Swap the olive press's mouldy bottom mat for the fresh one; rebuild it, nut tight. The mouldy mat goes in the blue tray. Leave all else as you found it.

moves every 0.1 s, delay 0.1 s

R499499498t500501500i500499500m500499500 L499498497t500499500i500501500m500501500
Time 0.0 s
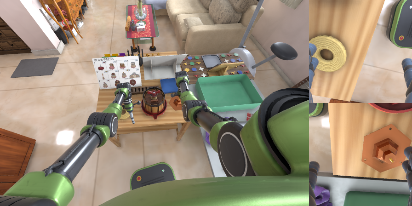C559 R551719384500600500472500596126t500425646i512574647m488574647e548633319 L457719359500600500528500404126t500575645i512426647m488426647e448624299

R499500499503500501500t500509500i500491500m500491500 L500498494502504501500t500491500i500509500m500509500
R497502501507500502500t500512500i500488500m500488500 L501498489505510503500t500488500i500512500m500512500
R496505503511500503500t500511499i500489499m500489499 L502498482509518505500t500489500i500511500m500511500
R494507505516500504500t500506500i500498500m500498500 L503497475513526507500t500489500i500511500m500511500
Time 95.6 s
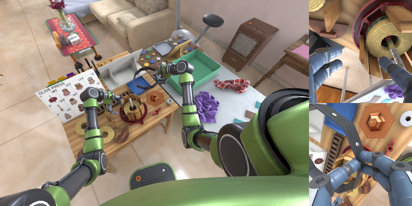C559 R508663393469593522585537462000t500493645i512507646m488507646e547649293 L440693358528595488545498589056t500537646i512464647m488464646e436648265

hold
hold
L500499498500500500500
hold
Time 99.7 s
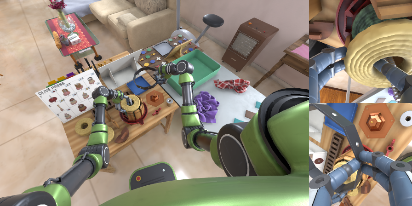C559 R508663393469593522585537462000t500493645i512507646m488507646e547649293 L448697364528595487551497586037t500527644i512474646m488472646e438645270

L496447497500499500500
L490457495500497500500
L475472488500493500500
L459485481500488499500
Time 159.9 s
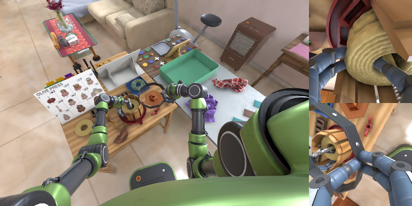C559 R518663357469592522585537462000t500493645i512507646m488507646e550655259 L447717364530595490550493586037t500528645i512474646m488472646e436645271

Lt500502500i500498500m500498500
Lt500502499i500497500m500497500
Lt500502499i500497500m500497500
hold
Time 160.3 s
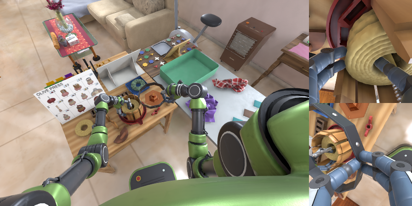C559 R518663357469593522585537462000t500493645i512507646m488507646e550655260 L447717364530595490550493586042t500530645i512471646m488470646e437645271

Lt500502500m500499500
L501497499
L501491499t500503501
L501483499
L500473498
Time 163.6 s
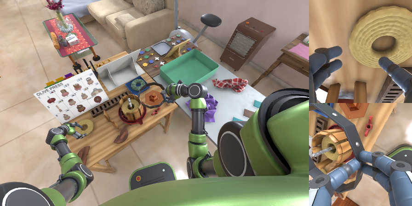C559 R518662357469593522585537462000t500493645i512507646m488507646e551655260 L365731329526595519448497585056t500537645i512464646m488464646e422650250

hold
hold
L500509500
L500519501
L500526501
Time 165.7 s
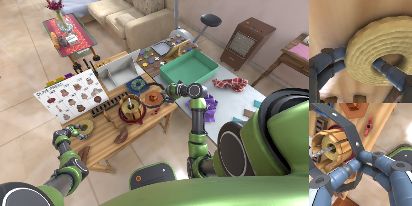C559 R518662357469593522585537462000t500493645i512507646m488507646e551655260 L365742329526595518448498585037t500526644i512473645m488471646e417647254

L515451505500506501500
L525446510501511500500
L534444514501515500500
L539444516501518500500
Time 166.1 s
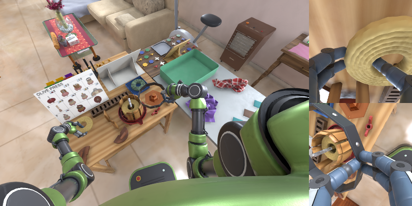C559 R518662357469593522585537462000t500493645i512507646m488507646e551655260 L370726332526595516454497589037t500526644i512473645m488471646e425651249

L541443517501519500500
L543443517501520500500
L543442518501520499500
L543443517501520499500
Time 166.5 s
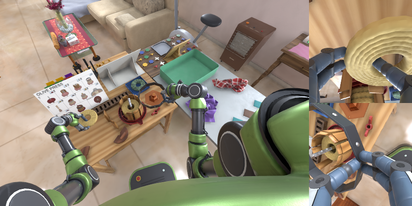C559 R518663357469593522585537462000t500493645i512507646m488507646e551655260 L381710336528595512472497596037t500526644i512473645m488471646e428652248

L543443518502520499500
L545446519502521499500
L548449520502522499500
L553457522501523500500
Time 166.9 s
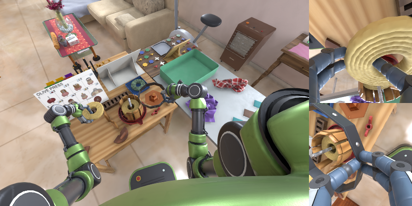C559 R518662357469593522585537462000t500493645i512507646m488507646e551655260 L396692342530595506494496600037t500526644i512473645m488471646e429651251

L558466524501522500500
L562475526501521499500
L565485527501520499500
L566492528501519499500
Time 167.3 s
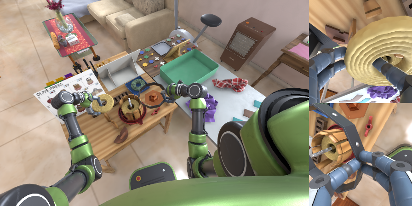C559 R518663357469593522585537462000t500493645i512507646m488507646e551655260 L414680350531595499519495598037t500526644i512473646m488471646e430649258

L567497527501519499500
L563497526502518499500
L557498522502516499500
L542498517502512499500
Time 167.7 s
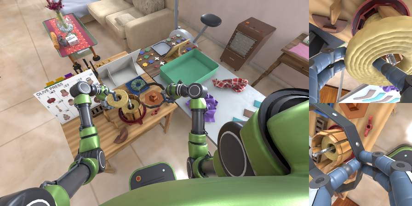C559 R518663357469593522585537462000t500493645i512507646m488507646e550655259 L435678359530595492540495591037t500526644i512473646m488471646e434647266

L525498509501507499500
hold
hold
hold
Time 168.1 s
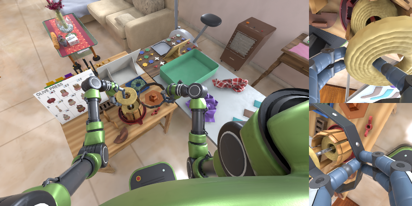C559 R518663357469592522585537462000t500493645i512507646m488507646e550655259 L446678364529595490550494586037t500526644i512473646m488471646e436645271

hold
L500510499
L500523499501500499500
L500533498
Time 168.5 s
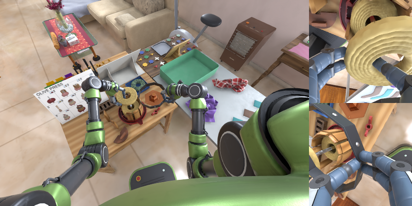C559 R518663357469593522585537462000t500493645i512507646m488507646e550655259 L446679364530595490550493586037t500526644i512473646m488471646e437645271

L500537498
L500538498
L500540498
L501541498
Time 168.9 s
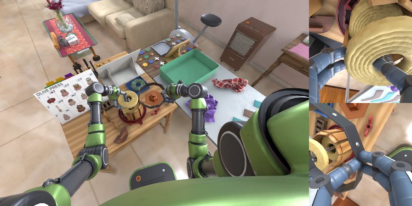C559 R518663357469593522585537462000t500493645i512507646m488507646e550655259 L447691364531595490550493586037t500526644i512473646m488471646e437646269

L501540499
L501534499
L500527499
L500521499
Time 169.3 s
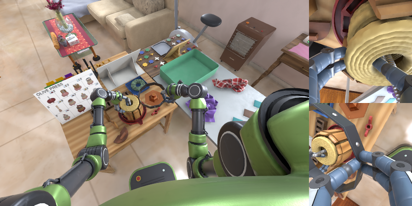C559 R518663357469592522585537462000t500493645i512507646m488507646e550655259 L447705364531595490550493586037t500526644i512473646m488471646e437646269

L500517498
L500510498
hold
hold
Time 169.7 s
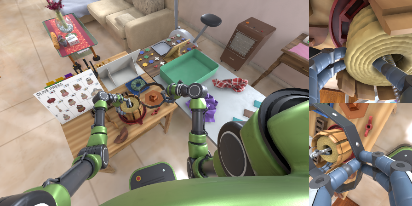C559 R518663357469592522585537462000t500493645i512507646m488507646e550655259 L447711364530595490550493586037t500526644i512473646m488471646e437645270

hold
L500500499t500483495i500514497m500518496
Lt500494499i500505499m500506499
Lt500501500i500499500m500499500
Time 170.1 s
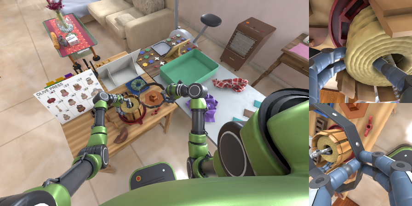C559 R518663357469592522585537462000t500493645i512507646m488507646e550655259 L447711364530595490550493586037t500526644i512473646m488471646e437645270

Lt500501499i500498500m500498500
Lt500502499i500497500m500497500
hold
Lm500498500
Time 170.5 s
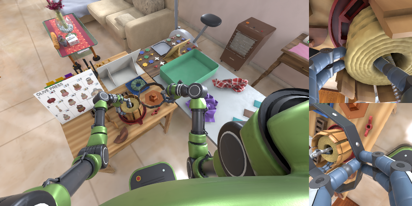C559 R518663357469592522585537462000t500493645i512507646m488507646e550655260 L447711364530595490550493586042t500529644i512471646m488469646e437645270

Lm500500501
L500497499m500501500
L500491499m500501500
L500483498
L500472497
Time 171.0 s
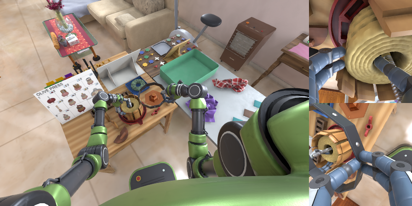C559 R518663357469592522585537462000t500493645i512507646m488507646e550655259 L447710364531595491550492586044t500530644i512470646m488468646e437646270

L499463496
L495454494
L491450491t500499502i500503501m500504500
L487455489500501501500t500495502i500506501m500507500
